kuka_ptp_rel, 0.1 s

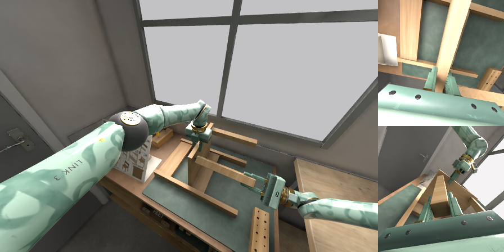R joints 70 62 -122 95 27 62 130, 416 -206 259, 41 91 1, 59 -28 76, 32. L joints 93 -10 -117 37 -93 89 -7, 561 -11 275, 0 1 -100, -41 -91 0, 20. Torso joints 452. Base. Head 3 36. Camera 120 5 735, 80 5 -59, 6 -100 0

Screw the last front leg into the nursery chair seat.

R: PTP_REL {A1 -1.11, A2 0.37, A3 1.80, A4 0.02, A5 -1.21, A6 -0.73, A7 -9.08}
R: GRIP(0.4)
L: GRIP(0.0)
